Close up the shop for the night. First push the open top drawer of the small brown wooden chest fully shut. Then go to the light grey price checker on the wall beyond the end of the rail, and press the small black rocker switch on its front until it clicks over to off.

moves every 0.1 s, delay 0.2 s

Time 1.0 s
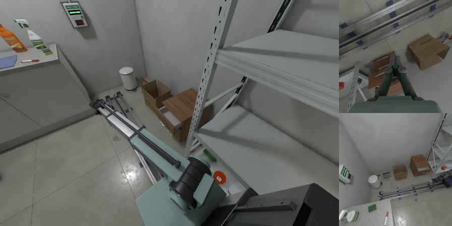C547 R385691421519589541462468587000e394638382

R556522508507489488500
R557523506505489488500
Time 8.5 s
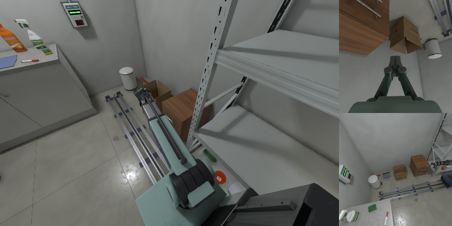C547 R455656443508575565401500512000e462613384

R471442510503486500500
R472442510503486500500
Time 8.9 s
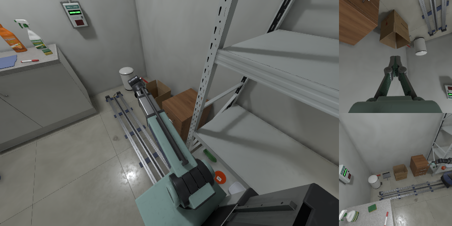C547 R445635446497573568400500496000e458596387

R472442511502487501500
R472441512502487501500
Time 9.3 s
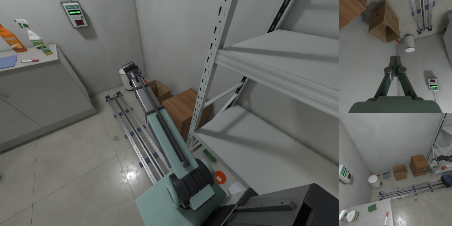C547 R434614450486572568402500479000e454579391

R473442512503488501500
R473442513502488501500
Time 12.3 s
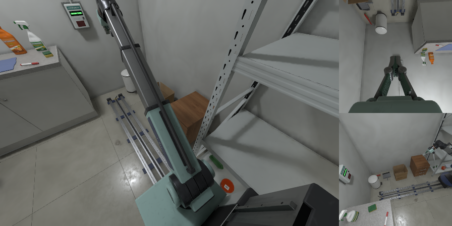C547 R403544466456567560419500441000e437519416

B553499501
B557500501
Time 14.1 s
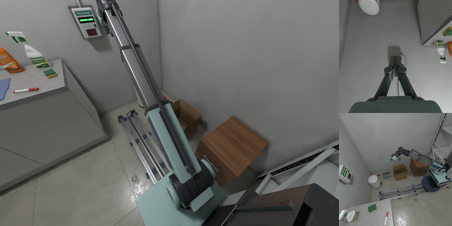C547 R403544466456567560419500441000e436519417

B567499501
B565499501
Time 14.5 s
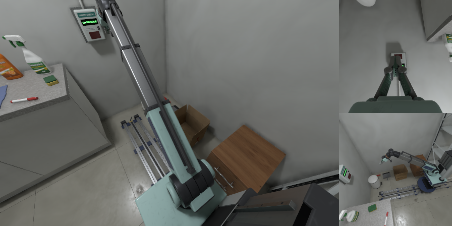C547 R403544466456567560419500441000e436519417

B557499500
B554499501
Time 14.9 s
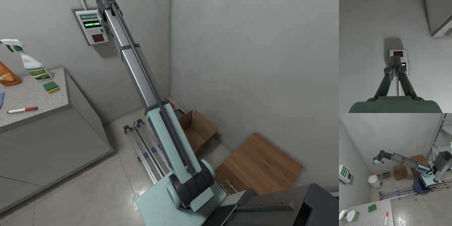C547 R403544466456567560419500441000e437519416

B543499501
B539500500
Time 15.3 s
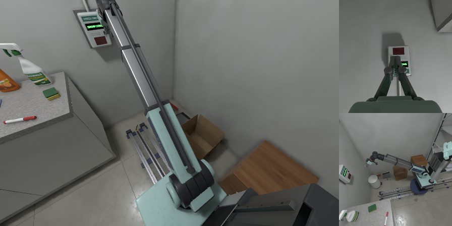C547 R403544466456567560419500441000e437519416

B527500501
B522499501
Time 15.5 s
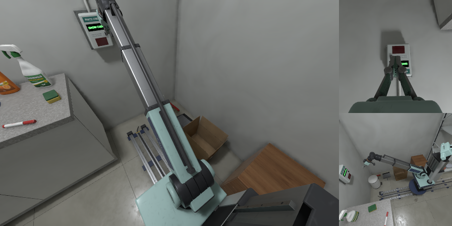C547 R403544466456567560419500441000e437519415

B517499500
B512500500
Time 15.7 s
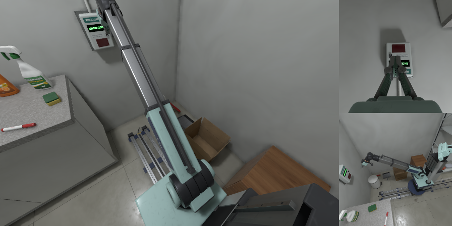C547 R403544466456567560419500441000e438519415

B508500500
hold
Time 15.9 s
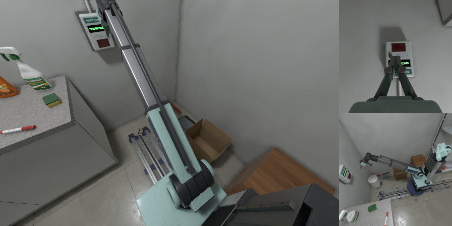C547 R403544466456567560419500441000e438519414

hold
hold
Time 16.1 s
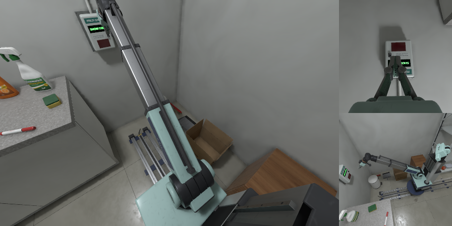C547 R403544466456567560419500441000e438519414

hold
hold
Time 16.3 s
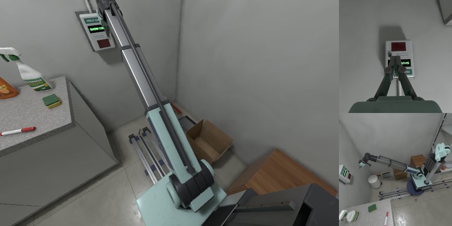C547 R403544466456567560419500441000e438519414

R498505507
R495510516
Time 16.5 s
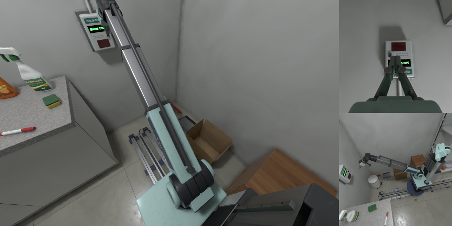C547 R403544466456567560419500441000e438519414

R491517527
R488521534
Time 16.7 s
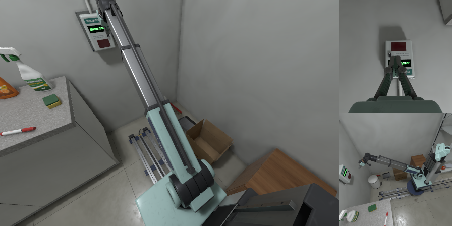C547 R402545468456567560419500441000e438521416

R485524541500501500500
R484525545
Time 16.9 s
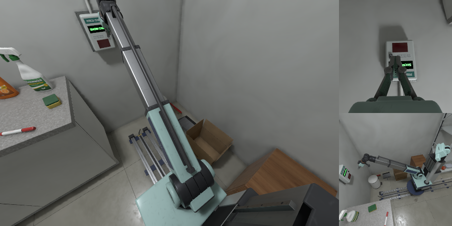C547 R400549474456567560419500441000e436524421

R482525547
R481523546500501500500
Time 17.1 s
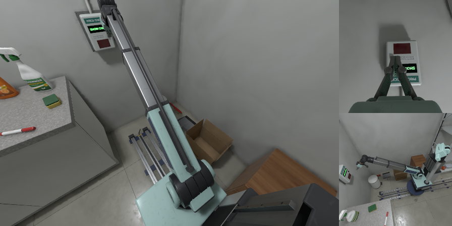C547 R397553482457567560419500442000e433527429

R482519541
R484514534
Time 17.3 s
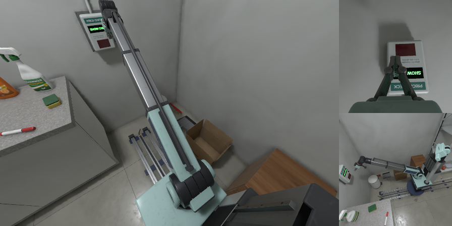C547 R394558490457567560418500442000e429531437

R487508524
R490505516
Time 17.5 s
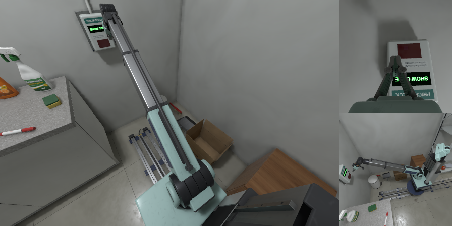C547 R390561497457567560418500443000e426533443

R494503509
hold
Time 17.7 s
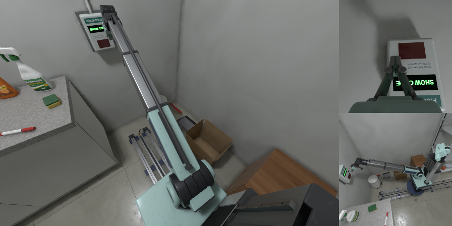C547 R388562501457567560418500443000e424534446

hold
hold
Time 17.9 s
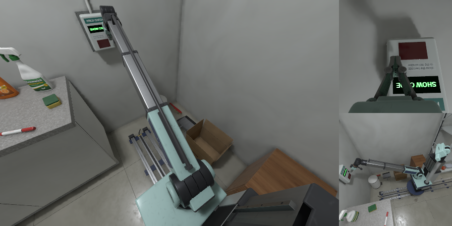C547 R388562502457567561418500443000e423534447

hold
R499499501501501500500
R498499503
R496499504
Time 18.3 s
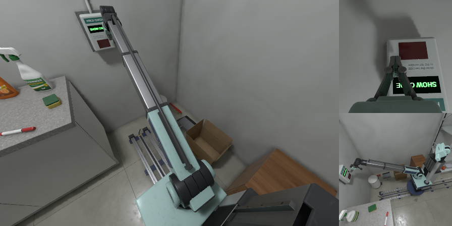C547 R388562502457567561418500443000e423534447

R496500505
R496500505
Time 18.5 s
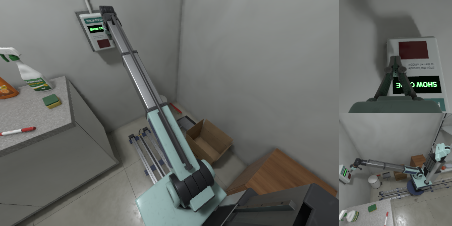C547 R387562502458567562418500443000e423534448

R496500505
R496500505
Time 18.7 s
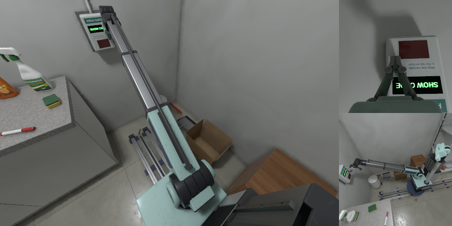C547 R386562503458567562418500443000e422534449

R496500506
R500500500
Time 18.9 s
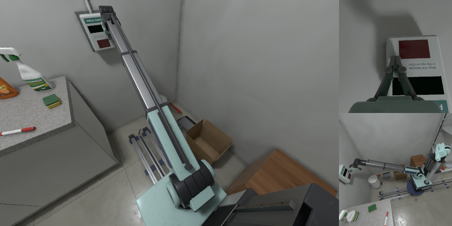C547 R386562504458567561418500443000e421534449

hold
hold
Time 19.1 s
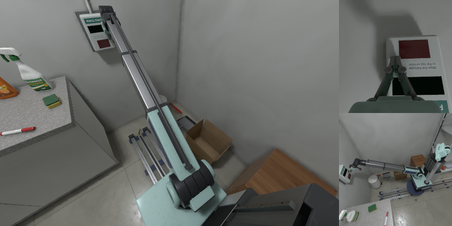C547 R386562504458567561418500443000e421534449

hold
hold
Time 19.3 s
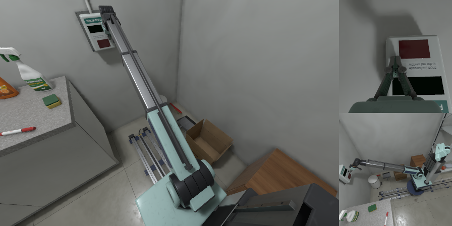C547 R386562504458567561418500443000e422534449

hold
R504500494
R509500487500500500540
R517498475500500500540
R524495466500500500540
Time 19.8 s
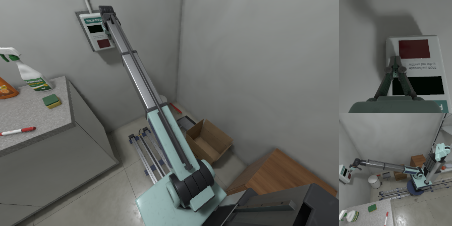C547 R387562503458567561418500443000e423534447

R529491457500500500540
R533488453500500500540
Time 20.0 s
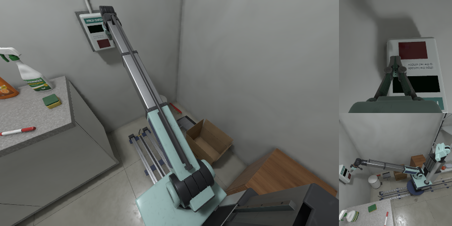C547 R390561498458567562418500443011e427534442

R532486453500500500540
R530485457500500500540
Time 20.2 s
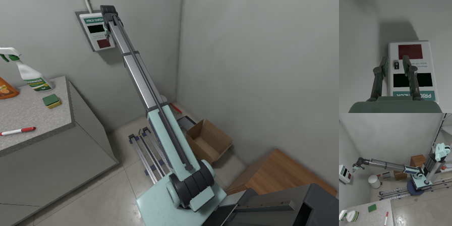C547 R395560490458566562418500443041e432533433

R523487466500500499529
R517489475
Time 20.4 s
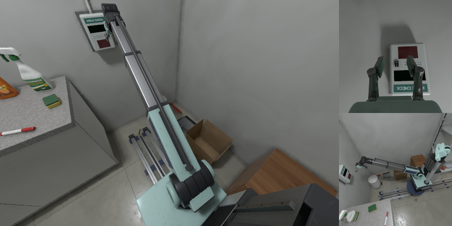C547 R401557482458566562418500443080e438531425

R510494486
R505497493
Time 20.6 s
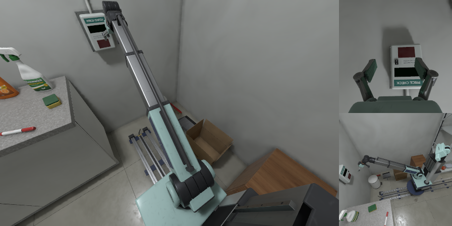C547 R406555476458566562418501443096e441529421

hold
hold
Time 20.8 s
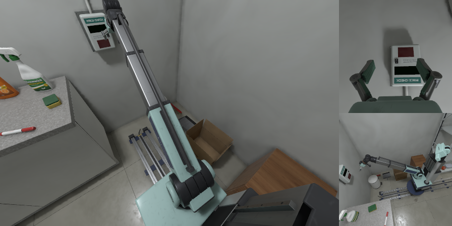C547 R407553473458567562418501443096e442528419

hold
hold
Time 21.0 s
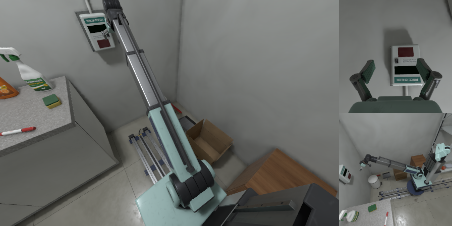C547 R408553473458567562418501443096e442528419

hold
hold
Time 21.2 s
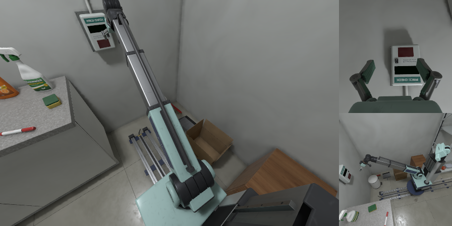C547 R408553473458567562418501443096e442528419

hold
hold
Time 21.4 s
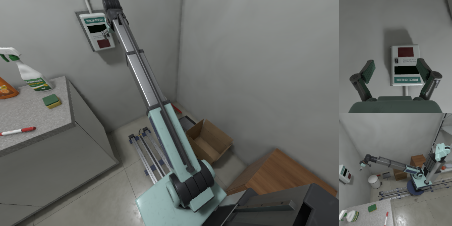C547 R407553473458567562418501443096e442528419

hold
hold
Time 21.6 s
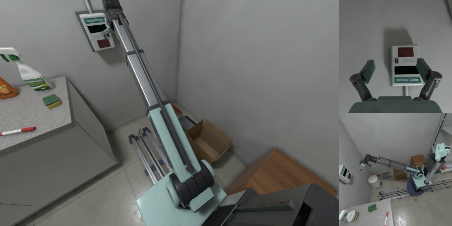C547 R407553473458567562418501443096e442528419

done
